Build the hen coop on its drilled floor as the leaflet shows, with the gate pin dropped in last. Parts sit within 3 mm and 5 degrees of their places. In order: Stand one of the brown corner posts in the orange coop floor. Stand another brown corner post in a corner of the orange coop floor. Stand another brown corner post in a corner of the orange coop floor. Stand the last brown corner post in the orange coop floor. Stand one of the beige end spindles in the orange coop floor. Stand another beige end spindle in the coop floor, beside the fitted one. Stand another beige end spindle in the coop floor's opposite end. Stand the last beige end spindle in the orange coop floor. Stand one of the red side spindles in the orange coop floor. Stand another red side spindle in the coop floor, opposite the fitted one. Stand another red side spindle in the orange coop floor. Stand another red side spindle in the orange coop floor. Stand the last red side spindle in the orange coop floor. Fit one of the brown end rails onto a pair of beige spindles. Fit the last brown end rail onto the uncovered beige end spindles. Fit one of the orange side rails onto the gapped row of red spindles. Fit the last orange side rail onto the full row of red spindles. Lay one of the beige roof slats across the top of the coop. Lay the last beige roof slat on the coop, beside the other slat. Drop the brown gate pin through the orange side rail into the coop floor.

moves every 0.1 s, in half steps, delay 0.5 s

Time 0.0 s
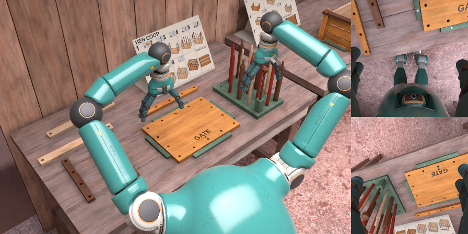C541 R577705535500600500408500460126t500425646i512574647m488574647e628674487 L487717509500600500592500538126t500575645i512426647m488426647e435677459

hold
R500494500 L500494500
R500482498e503490505 L500482498e496504512
R501466496502500500500e508476503 L501466496502500500500e493498517
R502454498e504460499 L500454498e498486514
R503444496e497452493 L500444498e505476509
R501444496502500500500e496448489 L500444498502500500500e507470505
R500452498e498448488 L500452498e506466499
R500454498e498448488 L500454498e509464497
R500456498e498446486 L500456498e511462494
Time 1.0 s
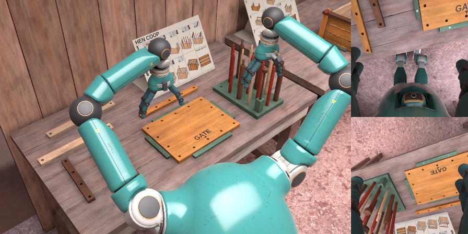C541 R577700534500600501408500460126t500425646i512574647m488574647e628671488 L488712509500600501592500538126t500575645i512426647m488426647e434677461

R500456498e497444481 L500456498e511460492
R500456498502500500500e495442481 L500458498e512460490
R500458500e493442479 L500458498e514462486
R500462502e489444480 L500462500e518464487
R497472506498500500500e483448483 L497474504e518472487
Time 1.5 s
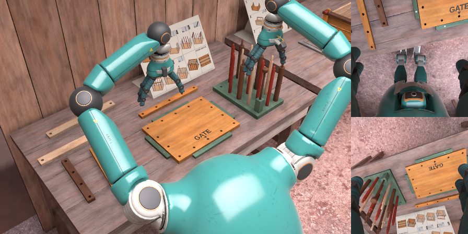C541 R578685533500600502408501460126t500425646i512574647m488574647e627658485 L488697508500600502592499538126t500575645i512426647m488426647e436668461

R497488508496500499500e480456489 L497490508498500500500e518482487
R496504512496500499500e486480500 L496506510496500499500e512500498
Re495498507 L497512508
R499506504
L500490498502500500500
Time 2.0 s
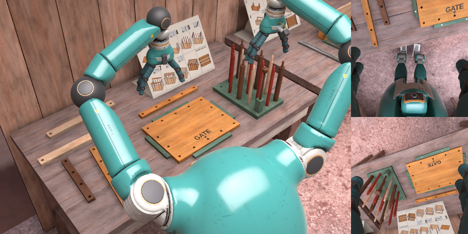C541 R578674533500600502408501460126t500425646i512574647m488574647e625642480 L488686508499600502592500538126t500575645i512426647m488426647e439658458

hold
hold
R500498500 B502497501
B507492504
B512487506
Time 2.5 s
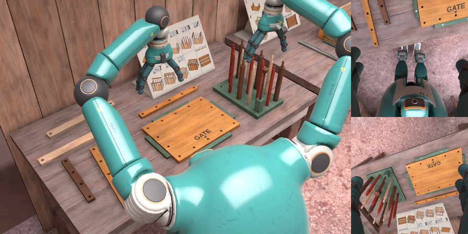C541 R577674535500600499408500460126t500425646i512574647m488574647e622637480 L487687510500600500592500538126t500575645i512426647m488426647e442657457

B517482508
B521477511
B525473513
B528470514
B530467515
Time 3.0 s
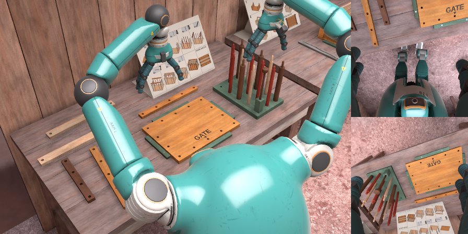C541 R577674537500600500409500460126t500425646i512574647m488574647e623637481 L488686511500600500592500539126t500575645i512426647m488426647e442657458

B532465517
B533464517
B533464517
B533465517
B531466516
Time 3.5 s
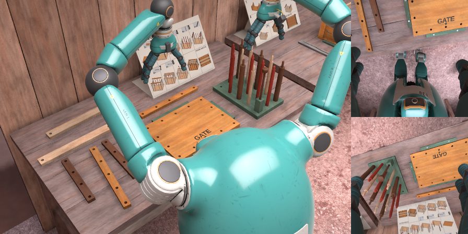C541 R579674556500600500410500456126t500425646i512574647m488574647e627637501 L491686526500600500590500543126t500575645i512426647m488426647e447656470

B529469515
B526472513
B523475512
B519479510
B514484508
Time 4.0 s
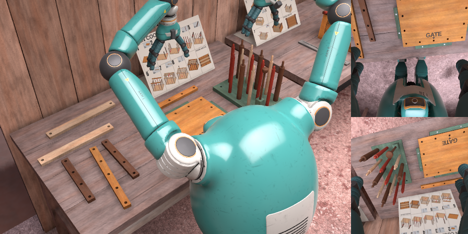C541 R581674583500600500413500450126t500425646i512574647m488574647e631637530 L494686547500600500587500549126t500575645i512426647m488426647e454656488

B509490505
B504495502
hold
hold
hold
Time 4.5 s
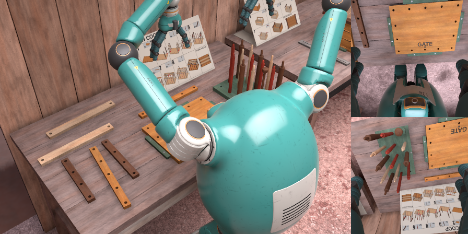C541 R580674602500600500416500446126t500425646i512574647m488574647e633637553 L496686563500600500585500553126t500575645i512426647m488426647e459656502

hold
hold
hold
R504496501
R510492502502502502500
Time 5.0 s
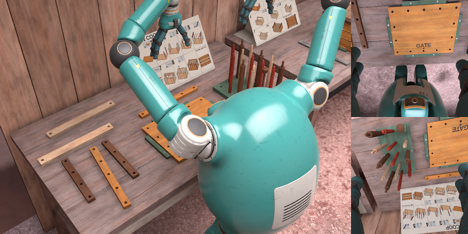C541 R580674604500600500416500446126t500425646i512574647m488574647e634637557 L496686564500600500585500553126t500575645i512426647m488426647e460656505

R517490505505504505500
R523488508507504507500
R529486509507504507500e528502488
R535484510507504509500e531502485
R539482510507504509500e537508486
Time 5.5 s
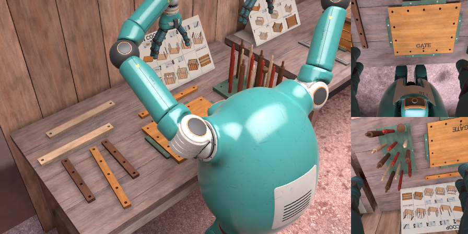C541 R581673604500600500416500446126t500425646i512574647m488574647e634637557 L496686564500600500585500553126t500575645i512426647m488426647e460656505

R542484513508506511500e542516491
R546484514510506514500e549518488
R548488514510506514500e550524490
R548490514510504516500e550528492
R546496516507504517500e549534496
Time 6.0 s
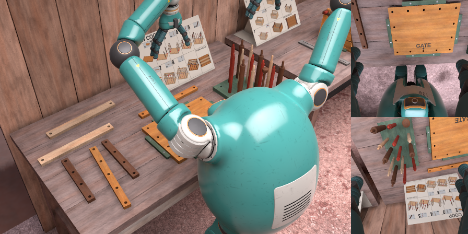C541 R588670607493600506414497449126t500425646i512574647m488574647e641638555 L496686564500600500585500553126t500575645i512426647m488426647e460656505

R544500517507502517500e549540500
R538504518507500517500e544544503
R529512519507498519500e541550509
R521516522507498519500e536554516
R509516522507496519500e529556521
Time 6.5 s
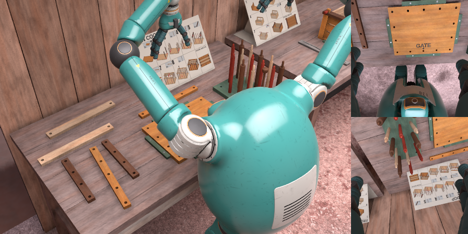C541 R600666611480597515413489452126t500425646i512574647m488574647e654643552 L496686564500600500585500553126t500575645i512426647m488426647e460656505

R496520524507492517500e520556528
R482520523507488517500
R468518521507486517500e504554537
R456520519506484515500e493552543
R445516515506482511500
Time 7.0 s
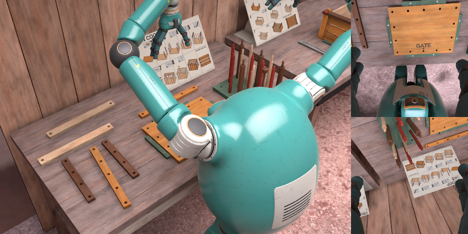C541 R608668616462590521416477450126t500425646i512574647m488574647e666656554 L496686564500600500585500553126t500575645i512426647m488426647e460656505

R441520511503482505500e474534546
R445530503498482498500e471524542
R454540498494482489500e469514539
R463544494493484483500e466506535
R467544490491484478500e467500529
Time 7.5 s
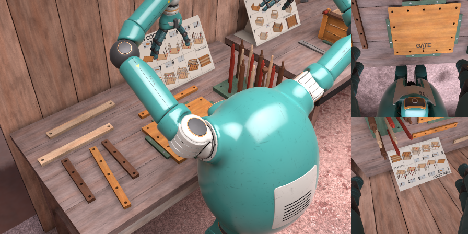C541 R599673622446582520428468439126t500425646i512574647m488574647e668671564 L496686564500600500585500553126t500575645i512426647m488426647e460656505

R470542487492484476500e467494525
R472532487494484475500e466490523
R474530486496486475500e464490524
R476522484498486475500e466486519
R480520487498488475500e467480515
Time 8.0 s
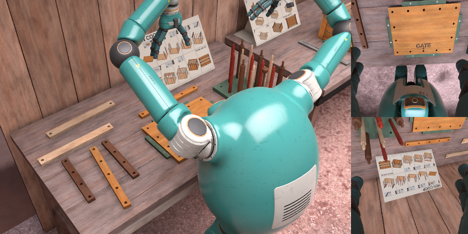C541 R586683621451587509436471429126t500425646i512574647m488574647e660677575 L496686564500600500585500553126t500575645i512426647m488426647e460656505

R484510487500488478500e470478511
R488510488500490478500e470480511
R489508490501490480500e474486510
R491502490503492482500e477482506
R493502491503494484500e481482503
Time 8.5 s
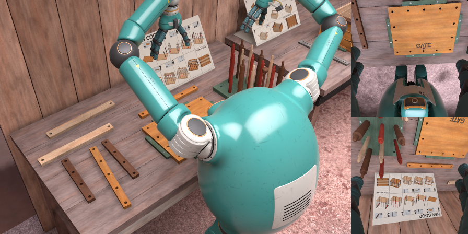C541 R580692617472596500441482421126t500425646i512574647m488574647e650675581 L496686564500600500585500553126t500575645i512426647m488426647e460657505

R495500493502496486500e484482501
R499502496500496488500
R499500496502496490500
R498498498501498494500e492492501
R500498498501500496500e496490497
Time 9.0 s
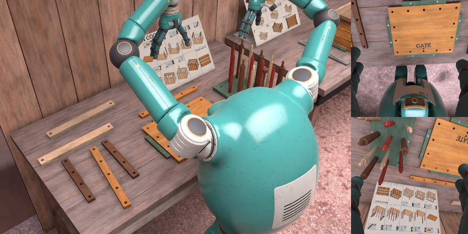C541 R577693614491600499446494416126t500425646i512574647m488574647e643670584 L496686564500600500585500553126t500575645i512426647m488426647e460656505

hold
hold
hold
hold
R500504500500496500500t500502500i500498500m500498500 L493502495t500497500i500503500m500503500
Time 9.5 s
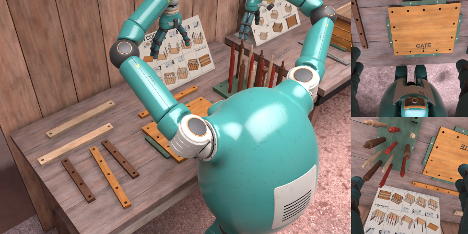C541 R577693613500600500448500414126t500425646i512574647m488574647e639667585 L496686564500600500585500553126t500575645i512426647m488426647e460656505

R500508500t500511500i500489500m500489500 L486506488t500489500i500511500m500511500e485494483
R498510502500494500500t500512500i500488500m500488500e505494497 L477510482t500488500i500512500m500512500e480488472
R498510502500494500500t500510499i500489499m500489499e505490493 L471512479500498500500t500490500i500511500m500511500e477486466
R500506502502494500500t500507499i500490499m500490499 L466512474t500492500i500511500m500511500e475484457
R500512502500494500500t500506500i500489500m500489500 L461518469t500494500i500511500m500511500e471488455
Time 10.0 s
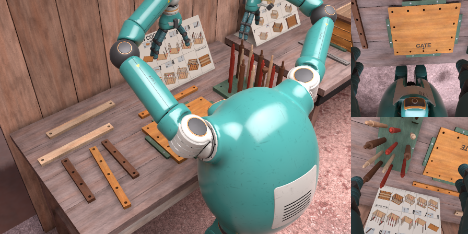C541 R577693613500600500448500414126t500425646i512574647m488574647e639666584 L496686564500600500585500553126t500575645i512426647m488426647e460656505

R500514502500494500500t500506500i500488500m500488500 L457518467500498500500t500494500i500511500m500511500e470490450
R498516502500492500500t500506500i500487500m500487500 L453520466t500494500i500511500m500511500e467500452
R500518502500490500500t500508500i500488500m500488500 L451522464500498500500t500493500i500511500m500511500
R499522504500488500500t500508500i500488500m500488500 L449522463t500492500i500511500m500511500
R497524504500488500500t500509500i500488500m500488500 L451520464500498500500t500492500i500505500m500505500
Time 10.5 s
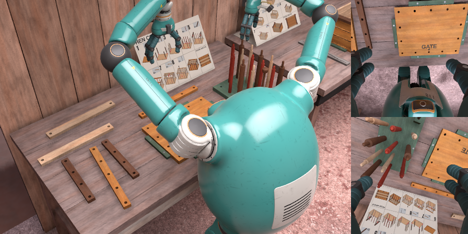C541 R577696614500600501453501412099t500440645i512557646m488557646e640665584 L488690558500600500584500554099t500560646i512443647m488443647e454654497

R497524504500488500500t500509500i500488500m500488500 L451522464t500491500i500505500m500505500
R499524504500488500500t500509500i500494500m500494500 L449522463500498502500t500491500i500504500m500504500
R499524504500488500500t500509500i500495500m500495500 L449522463t500491500
R499522504500486500500t500512500i500496500m500496500 L451520464498498500500t500497499i500506499m500506499
R499522504500488500500t500512500 L451522464498496500500t500498500i500501500m500501500
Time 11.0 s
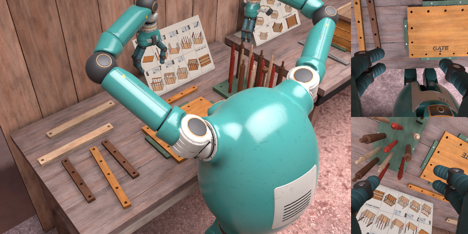C541 R577701614500600500461500408071t500451646i512539647m488539647e641667584 L475695549500600501583500555073t500549646i512460647m488460647e445655484

R499522504500488500500t500505499i500495499m500495499 L451522464t500498500
R499522504500488500500t500502500i500499500m500499500 L451522464t500498500e487508453
R499522504500488500500t500505499i500497499m500497499 L452520462500498500500i500499500m500499500
R499522504500488500500t500512498i500493499m500493499 L452520462
R497520504500490500500t500501500i500499500m500499500 L451522464500498502500
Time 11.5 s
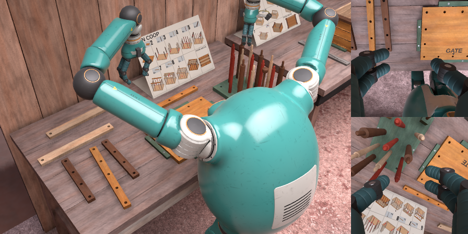C541 R576708616500600500473500404043t500468646i512528647m488528647e641670585 L461701538500600500582500557056t500539646i512466646m488466646e437660469

R498518502500492500500t500498501i500503501m500503501 L451522466500498502500
R500514502500492500500 L455520466
R500510502500494500500 L459518469500498500500
R500508502500496500500 L466514474
R500508502500496500500 L471512479
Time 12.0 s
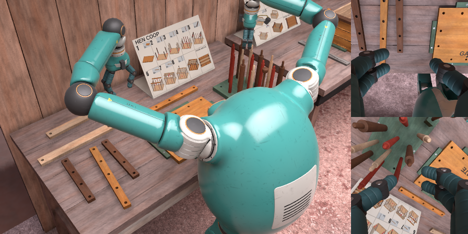C541 R576713616500600500483500401029t500476644i512523646m488523646e642671585 L449707529500600500581500559056t500537646i512464647m488464647e434663458

R500508502500496500500 L479510482
R500508502500496500500 L484508487500498500500
R500506500 L491504492
hold
hold
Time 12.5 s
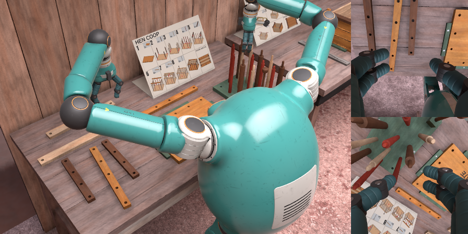C541 R576717617500600500489500401037t500472646i512527647m488527647e642673585 L438712521499600501580500560056t500537646i512464647m488464647e433666448

hold
R500516500
R498536500
R498560502500498500500e506512501
R498578502e506514501
R500578502
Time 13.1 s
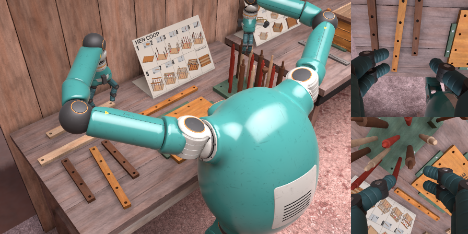C541 R576718617500600500491500400037t500472646i512527647m488527647e642673585 L435713519500600501580500560056t500537646i512464647m488464647e432667444

R500568500
R500554500502500500500
R500536500
R500518500
hold
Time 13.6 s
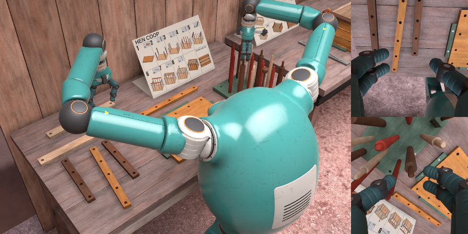C541 R575730617500600500492500400037t500472646i512527647m488527647e643676586 L435713519500600501580500560056t500537646i512464647m488464647e432667445

hold
hold
Rt500505500i500495500m500495500
hold
R500500500498500502500t500505500i500495500m500495500
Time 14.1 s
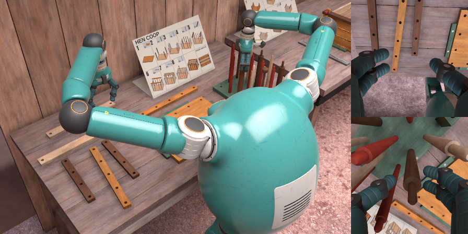C541 R575743617500600501492501400037t500472646i512527647m488527647e644680586 L435713519500600501580500560056t500537646i512464647m488464647e432667445

Rt500505500i500495500m500495500
Rt500505500i500495500m500495500
R500498500t500505500i500495500m500495500
Rt500505500i500495500m500495500
Rt500505500i500495500m500495500
Rt500500499i500494500m500499500
R500498500t500506497i500496498m500495498
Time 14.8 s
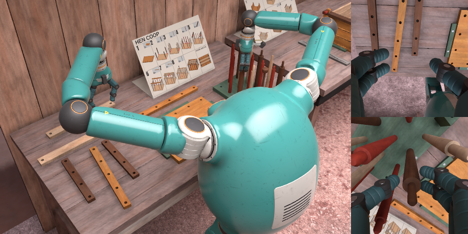C541 R575743617499600500492500400026t500478646i512521647m488521647e644680586 L435713519500600501580500560056t500537646i512464647m488464647e432667445

R500486500t500512495i500493496m500491496
R500468500t500515494i500492496m500490496
R494450497
R483440491i500491497
R457440479m500490496
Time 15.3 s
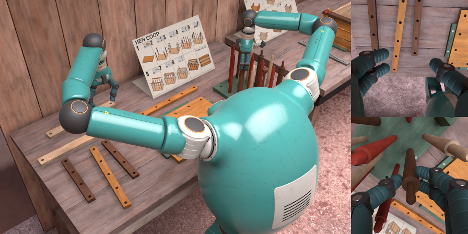C541 R575742617499600500492500400017t500482646i512515647m488517647e644680586 L435713519500600501580500560056t500537646i512464647m488464647e432667445

R432450469
R415462460m500489496e436484522
R410474457t500514495i500490497
R408482454i500490496
R406486454t500514494
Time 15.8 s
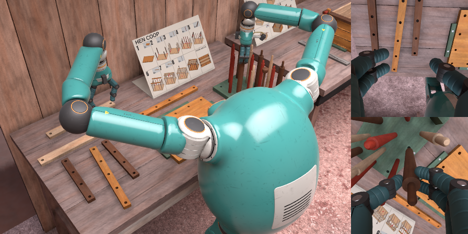C541 R573731616499600500492500400014t500484645i512515646m488516646e643677586 L435713519499600501580500560056t500537646i512464647m488464647e432667445

R404488454
R404492454e412490508
R406496454e411490501
R406496454e409494497
R404498454498500502500e408496491
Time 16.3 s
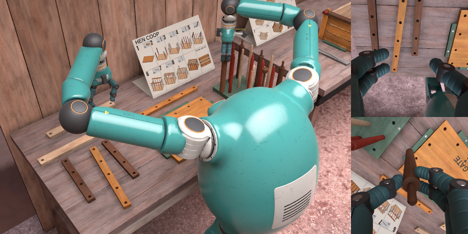C541 R550723605500600500492500400014t500484645i512515646m488516646e626674592 L435713519499600501580500560056t500537646i512464647m488464647e432667445

R404504454e407498485
R406502454
R406504454
R406508454
R406508454
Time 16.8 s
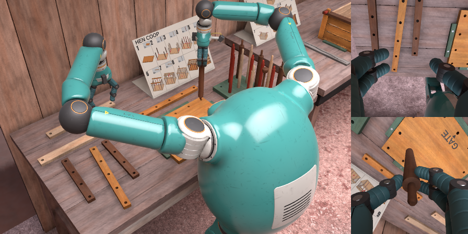C541 R524721592500600500492500400014t500485645i512515646m488516646e601672593 L435713519499600501580500560056t500537646i512464647m488464647e432667445

R406508454
R406510454e410502445
R408518454e411506437
R410524455500502502500e414516429
R421534461e426524433
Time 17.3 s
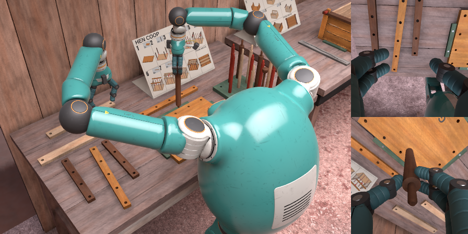C541 R499723580500600499492499400014t500485645i512515646m488516646e576673587 L435713519499600501580500560056t500537646i512464647m488464647e432667445

R440546470e442530444
R464548484e467528468
R485534493 L500498502
R498520500
R500506500
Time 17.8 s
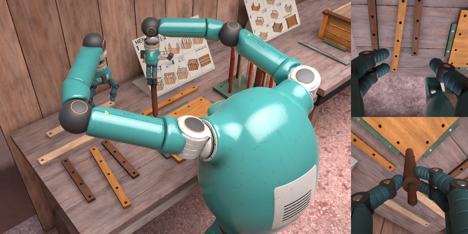C541 R474727567500600498491498400013t500485645i512515646m488516646e551676571 L435713519499600501580500560056t500537646i512464647m488464647e432667445

hold
hold
R499506504
R499514508
R499516506
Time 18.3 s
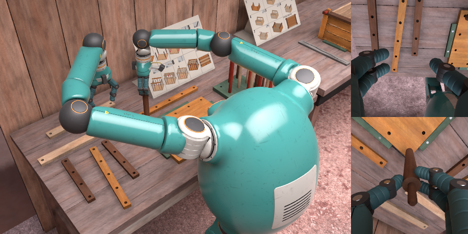C541 R467736564499600498491498400013t500485645i512515646m488516646e543681563 L435713519499600501580500560056t500537646i512464647m488464647e432667445

R500514502m500488495
R500514500
R500516500
R500518498
R500518498502500500500
R500512498
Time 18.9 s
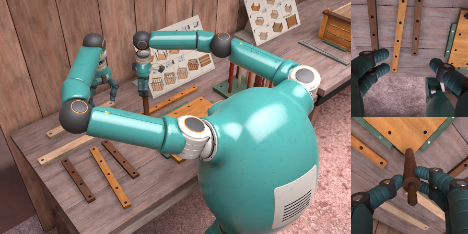C541 R467739565499600498491498400013t500485645i512515646m488516646e542683563 L435713519500600501580500560056t500537646i512464647m488464647e432667445

hold
hold
R500500500t500510496i500493498m500491497
Rt500503499i500497499m500497499
R500498500t500499500i500501500m500501500
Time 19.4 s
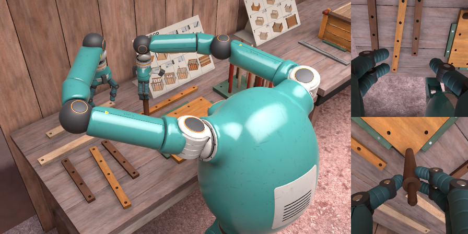C541 R467743565499600499491499400013t500485645i512515646m488516646e543685564 L435713519500600501580500560056t500537646i512464647m488464647e432667445

R500496500t500498500i500502500m500502500
R500482500t500497500i500503500m500503500
R504462501t500496500i500504500m500504500
R521444495t500491500i500509500m500509500
R540436488m500507500
R566444483t500494500i500506500m500505500e560456555
R589462478i500503500e577462563
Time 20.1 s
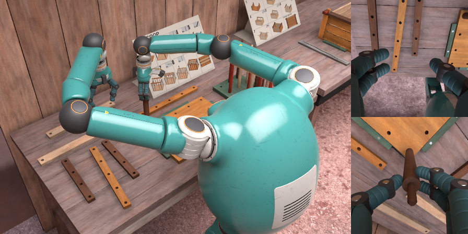C541 R467743564499600499491499400017t500482645i512516646m488518647e543685564 L435713519500600501580500560056t500537646i512464647m488464647e432667445

R603478480e587472565
R608486485
R610494496
R608496508
R609498518
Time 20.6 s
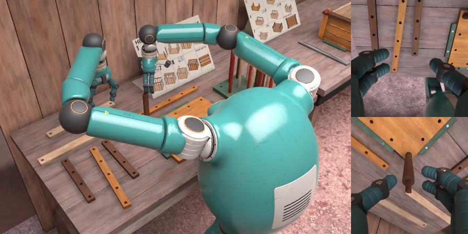C541 R476730562498600500491500400035t500473645i512525646m488526647e551677571 L435713519500600501580500560056t500537646i512464647m488464647e432667445

R607500526e600496533
R606502534e603496525
R605504538e606500520
R603502541500498498500
R600500543
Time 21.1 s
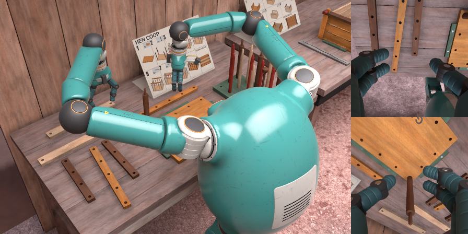C541 R504726560498600500491500400037t500472645i512526646m488527647e575672586 L435713519500600501580500560056t500537646i512464647m488464647e432667445

R600496545500500498500
R602496545
R600492547e609496476
R600490547e607492465
R598488547
